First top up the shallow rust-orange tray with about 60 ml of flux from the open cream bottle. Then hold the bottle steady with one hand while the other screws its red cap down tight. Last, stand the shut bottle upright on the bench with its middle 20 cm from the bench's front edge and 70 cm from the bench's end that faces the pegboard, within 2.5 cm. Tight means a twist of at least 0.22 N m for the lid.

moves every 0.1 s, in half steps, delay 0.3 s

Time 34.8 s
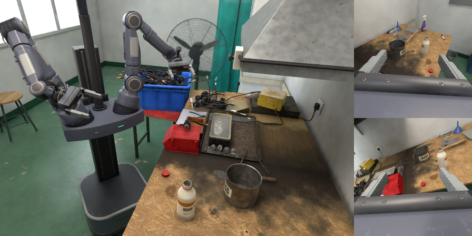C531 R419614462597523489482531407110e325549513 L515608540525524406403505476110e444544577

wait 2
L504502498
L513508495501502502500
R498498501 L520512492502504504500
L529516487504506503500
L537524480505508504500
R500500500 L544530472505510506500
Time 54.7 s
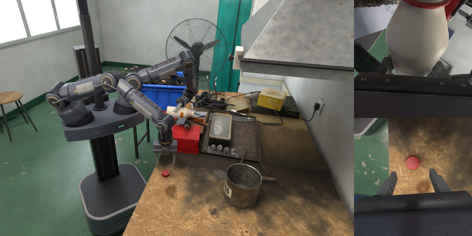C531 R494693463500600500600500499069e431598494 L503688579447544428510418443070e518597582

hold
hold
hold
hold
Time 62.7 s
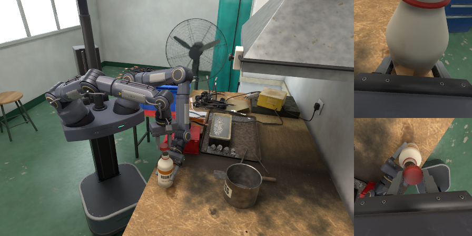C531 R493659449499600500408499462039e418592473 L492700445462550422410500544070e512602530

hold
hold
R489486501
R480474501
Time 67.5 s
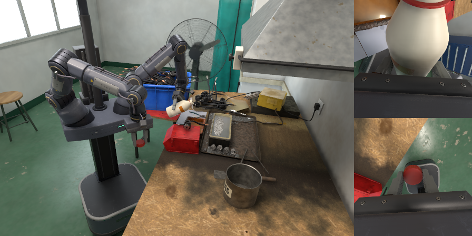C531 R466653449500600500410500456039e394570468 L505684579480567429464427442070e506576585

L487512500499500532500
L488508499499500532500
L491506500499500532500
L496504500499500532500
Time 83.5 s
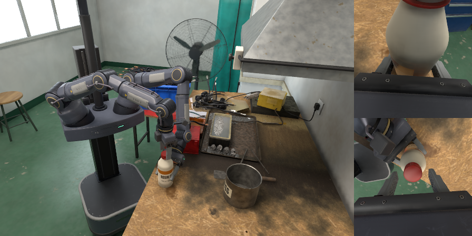C531 R494664449500600500542500409065e425591486 L492700446460550423411499545070e511602529

R446476504498500471505 L497492499
R439480505499500469500 L497476499
R432482504498500467504 L506464495500498500500
R430482505498500467500 L534466478500490500500
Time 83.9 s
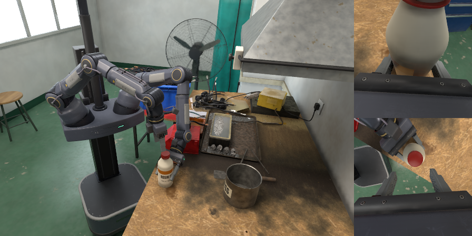C531 R487655449513599499542494409075e416577488 L492700446460550423411499545070e511602529

R433482506498500467505 L563476460499482498500
R433482506497500465500 L581488448499476498500
R434482503498500467503 L584496445500476500500
R438482503500500470500 L578498450500478500500
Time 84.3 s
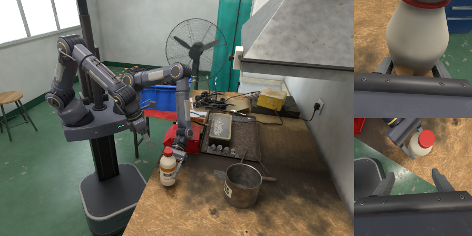C531 R473651450538593498539482409084e396559488 L497694442464550421409499541070e510598529

R448484505500500475500 L564504459500480500500
R463488503500500482500 L541518474499486498500
R480494501499500489500 L517528489
R492498502 L504530500500498500500
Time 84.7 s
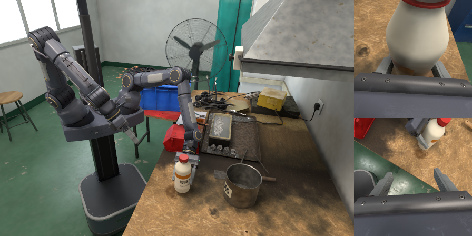C531 R460647451559581497533472410087e372552482 L515693431478550416403499525070e509601526

L501522502
L499510503
hold
hold
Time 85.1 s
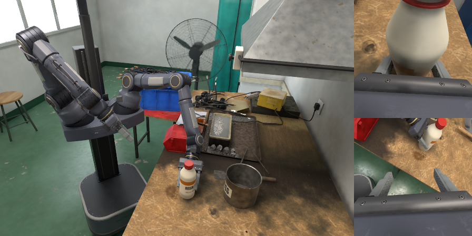C531 R456646451565576496531470410087e363552479 L519699428482550416402500521070e510608523

hold
hold
hold
R499500503
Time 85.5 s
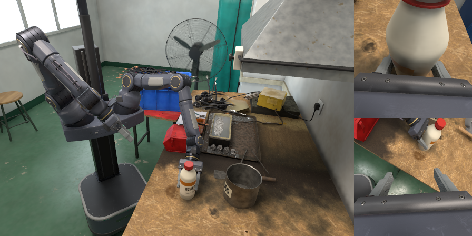C531 R456646451564576496531470410087e363552479 L519700428482550415402500521070e510609523

hold
hold
L497498499500500500527
hold
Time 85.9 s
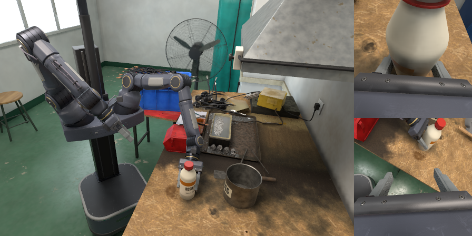C531 R456646451564576496531470410087e363552479 L519700428482550415402500521070e510609523

hold
hold
hold
L499498503
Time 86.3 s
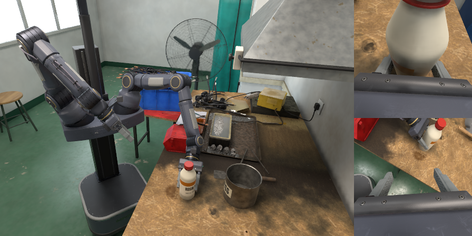C531 R456646451564576496531470410087e363552479 L519700428482550415402500521074e510609523

L499498503500500500503
L499492512
L502484526500500500508
L509470547
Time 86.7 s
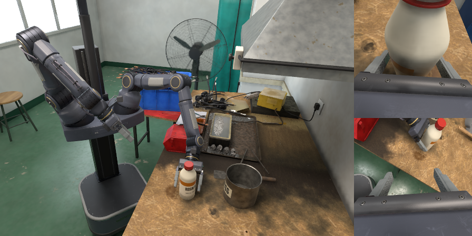C531 R456646451564576496531470410087e363552479 L519700428482550415402500521100e510609523

L515456567
L514444578
L515434580
L513432572
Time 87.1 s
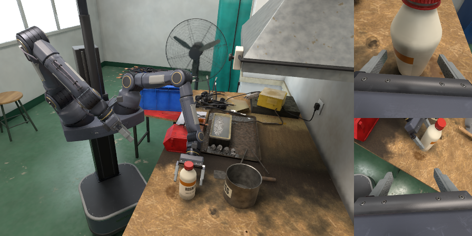C531 R456646451564576496531470410087e363552479 L521695435482550415402500521108e511605527

L511440560
L506456542
L502472526
L500486513
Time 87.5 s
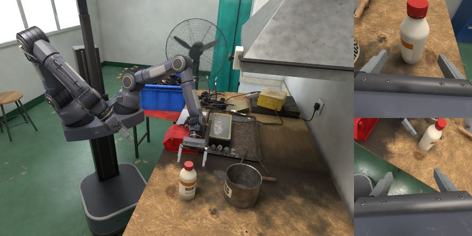C531 R456646451564576496531470410087e363552479 L524682452482550415402500521108e511590540

hold
L498498501
hold
hold
